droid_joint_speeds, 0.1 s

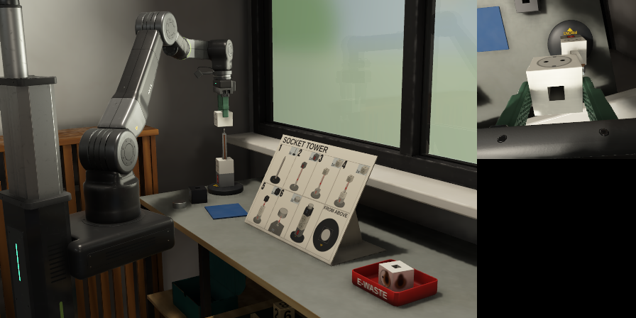R joints -24 50 43 0 87 55, 686 208 302, 0 0 -100, 52 86 -1, 56. Torso joints 487. Base. Camera -772 -1286 575, 70 68 -21, 69 -72 -2

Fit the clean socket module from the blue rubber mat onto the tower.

[-0.06, 0.30, -0.53, 0.00, 0.23, 0.06, 0.59, 0.000, 0.000, 0.000, 0.00]
